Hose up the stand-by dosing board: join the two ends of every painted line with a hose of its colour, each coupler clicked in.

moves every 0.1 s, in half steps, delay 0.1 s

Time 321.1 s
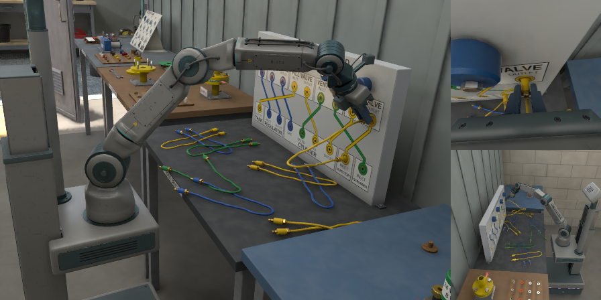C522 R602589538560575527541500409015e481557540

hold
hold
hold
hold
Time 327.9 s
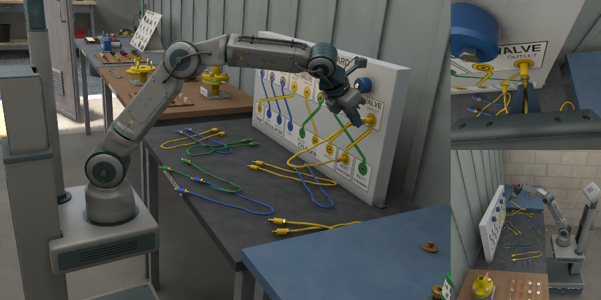C522 R596591535558577527542500409004e476553539

hold
hold
hold
hold
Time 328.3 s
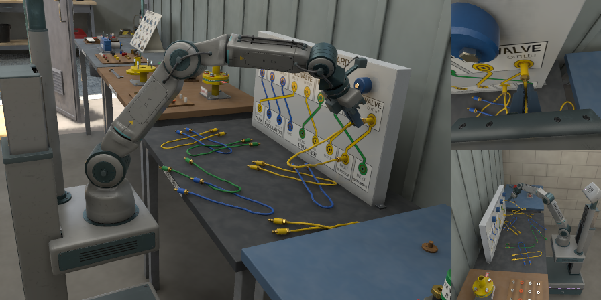C522 R596591535558577527542500409004e476553539

hold
hold
hold
hold
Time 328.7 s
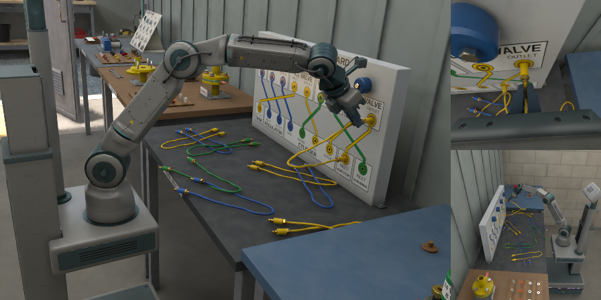C522 R596591535558577527542500409004e476553539

hold
hold
hold
hold
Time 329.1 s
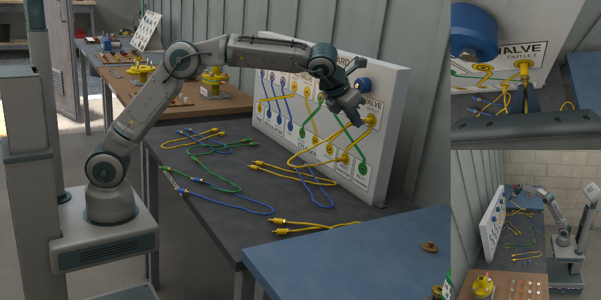C522 R596591535558577527542500409004e476553539

hold
hold
hold
hold
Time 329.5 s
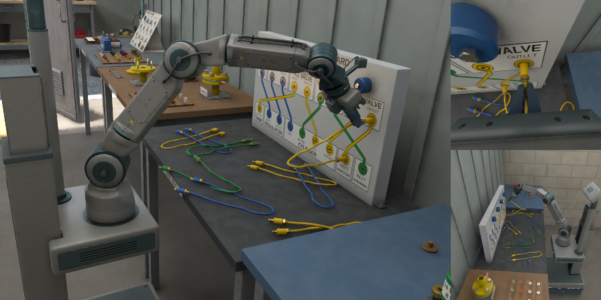C522 R596591535558577527542500409004e476553539

hold
hold
hold
hold
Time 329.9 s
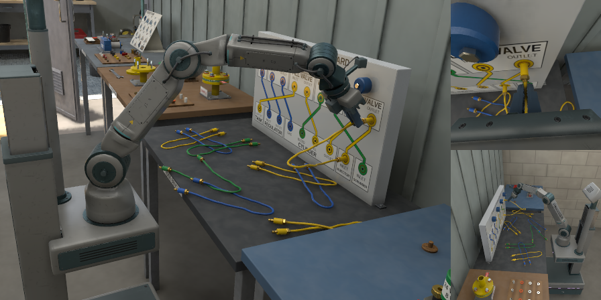C522 R596591535558577527542500409004e476553539

hold
hold
hold
hold
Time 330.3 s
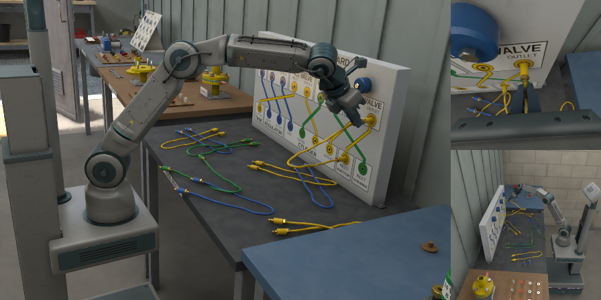C522 R596591535558577527542500409004e476553539

hold
hold
hold
hold
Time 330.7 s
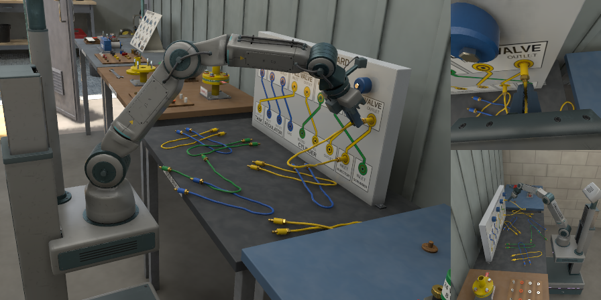C522 R596591535558577527542500409004e476553539

hold
hold
hold
hold
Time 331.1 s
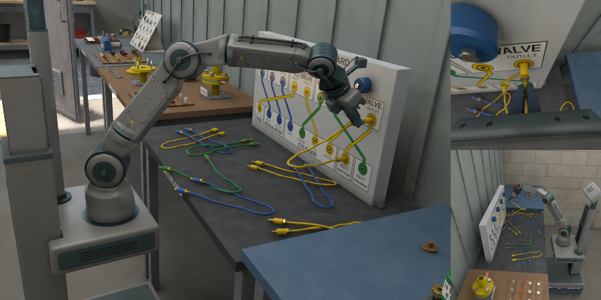C522 R596591535558577527542500409004e476553539

hold
hold
hold
hold
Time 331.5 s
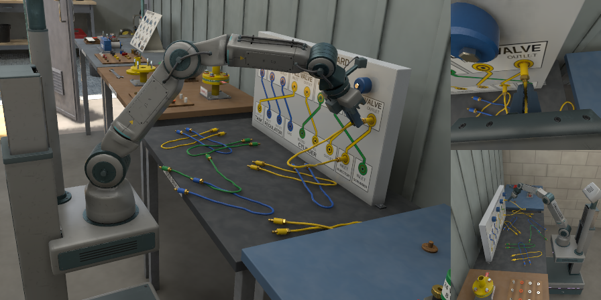C522 R596591535558577527542500409004e476553539

hold
hold
hold
hold
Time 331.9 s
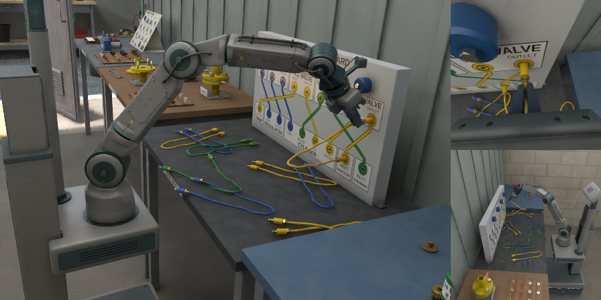C522 R596591535558577527542500409004e476553539

hold
hold
hold
hold
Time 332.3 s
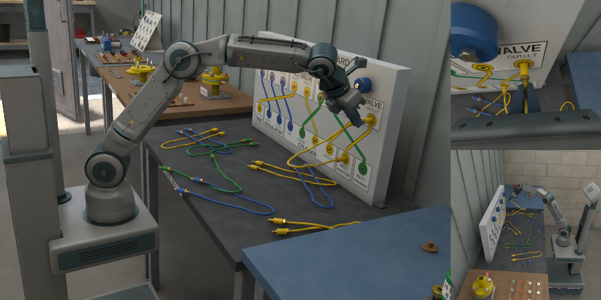C522 R596591535558577527542500409004e476553539

hold
hold
hold
hold
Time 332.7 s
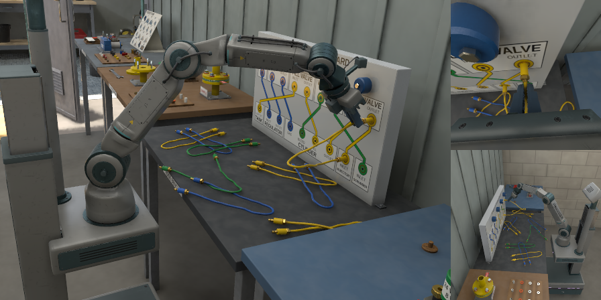C522 R596591535558577527542500409004e476553539

hold
hold
hold
hold
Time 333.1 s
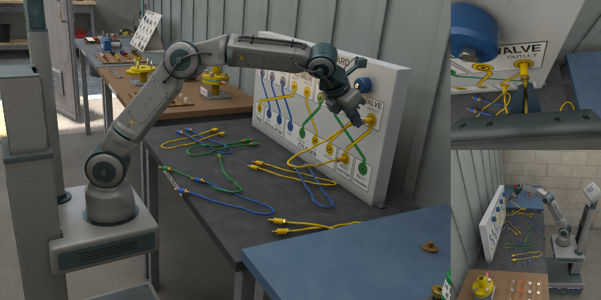C522 R596591535558577527542500409004e476553539

hold
hold
hold
hold
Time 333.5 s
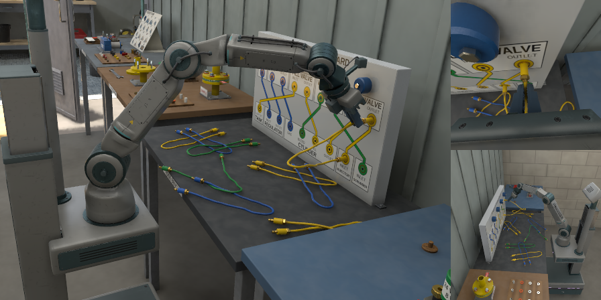C522 R596591535558577527542500409004e476553539

hold
hold
hold
hold
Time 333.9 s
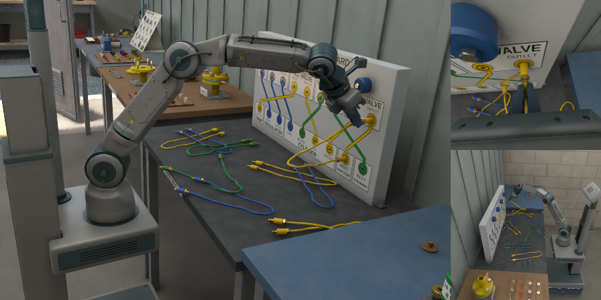C522 R596591535558577527542500409004e476553539

hold
hold
hold
hold
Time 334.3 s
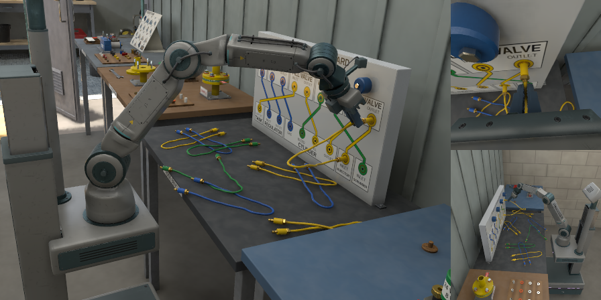C522 R596591535558577527542500409004e476553539

hold
hold
hold
hold
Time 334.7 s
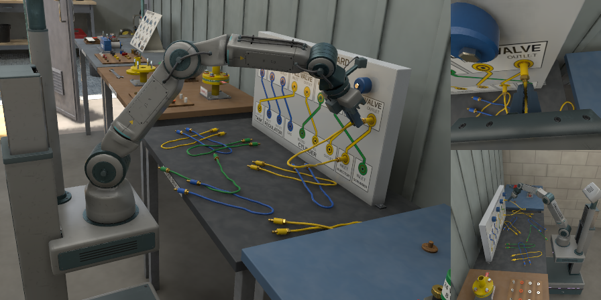C522 R596591535558577527542500409004e476553539

hold
hold
hold
hold
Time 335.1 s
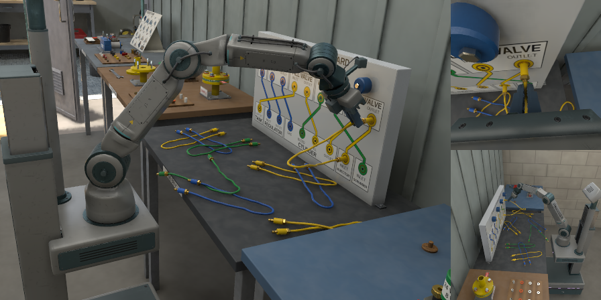C522 R596591535558577527542500409004e476553539

hold
hold
hold
hold
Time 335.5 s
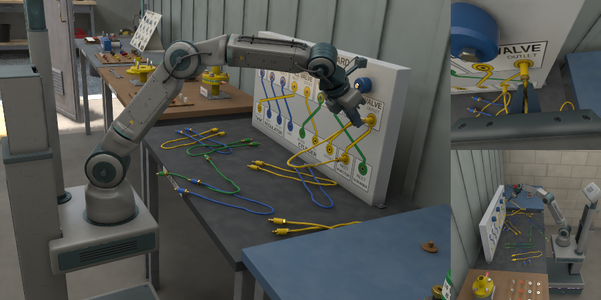C522 R596591535558577527542500409004e476553539

hold
hold
hold
hold
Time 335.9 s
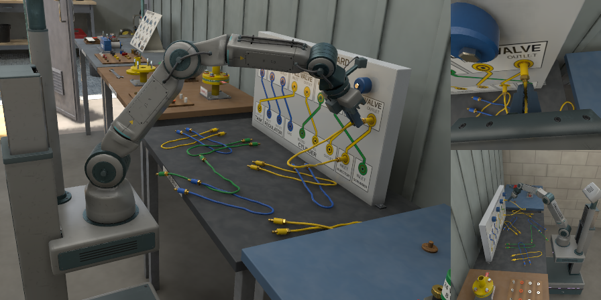C522 R596591535558577527542500409004e476553539

hold
hold
hold
hold
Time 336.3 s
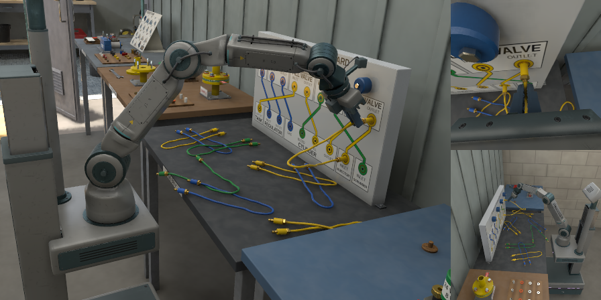C522 R596591535558577527542500409004e476553539

hold
hold
hold
hold
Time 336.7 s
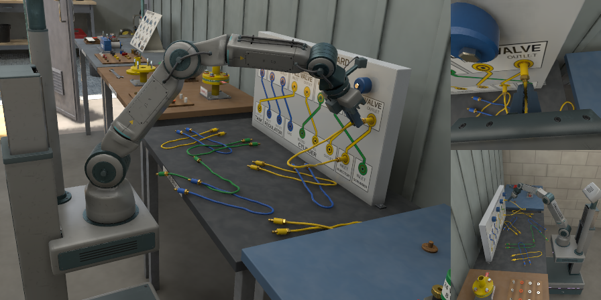C522 R596591535558577527542500409004e476553539

hold
hold
hold
hold
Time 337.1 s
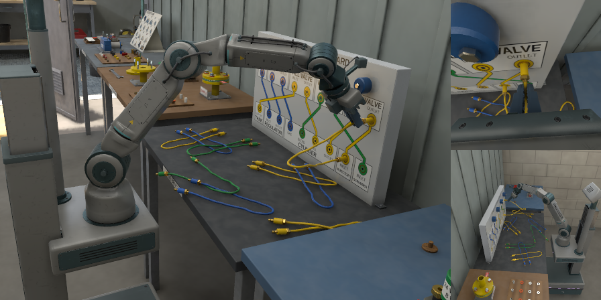C522 R596591535558577527542500409004e476553539

hold
hold
hold
hold
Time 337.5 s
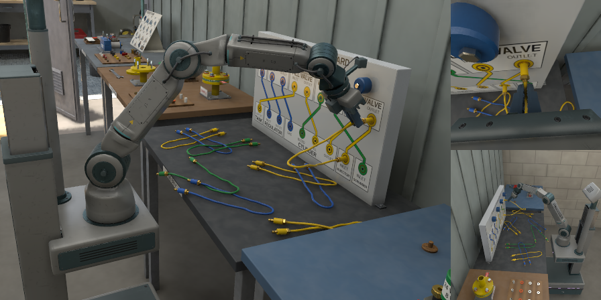C522 R596591535558577527542500409004e476553539

hold
hold
hold
hold
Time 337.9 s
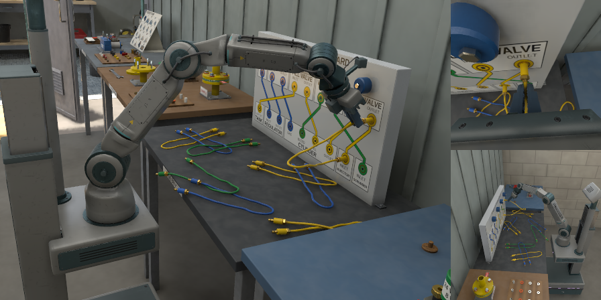C522 R596591535558577527542500409004e476553539

hold
hold
hold
hold
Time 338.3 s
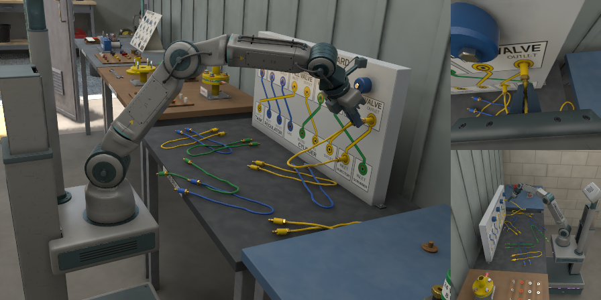C522 R596591535558577527542500409004e476553539

hold
hold
hold
hold
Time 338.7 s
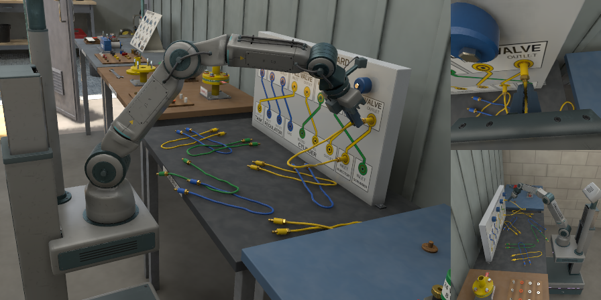C522 R596591535558577527542500409004e476553539

hold
hold
hold
hold
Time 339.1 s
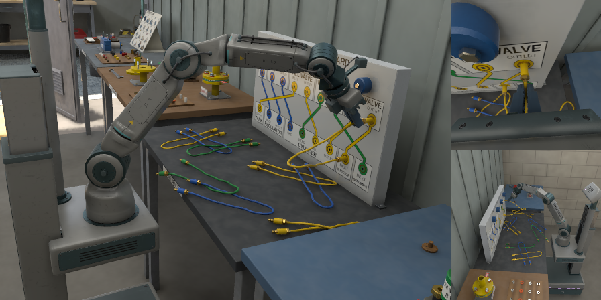C522 R596591535558577527542500409004e476553539

hold
hold
hold
hold
